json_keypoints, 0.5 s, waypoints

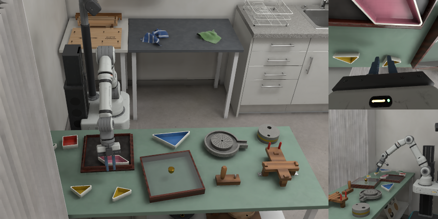R 83 -605 89, 8 -43 -90, 99 16 1, 22. Base. Camera 211 -1860 1419, 8 79 -61, 100 -7 3
{"arm": {"points": [73.7, -553.7, 197.4, 62.3, -608.2, 89.1, 103.7, -601.5, 89.5]}, "base": [0.0, 0.0, 0.000]}

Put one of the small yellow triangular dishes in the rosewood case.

{"arm": {"points": [124.7, -627.1, 181.0, 89.5, -670.4, 72.7, 129.7, -682.7, 72.7]}}
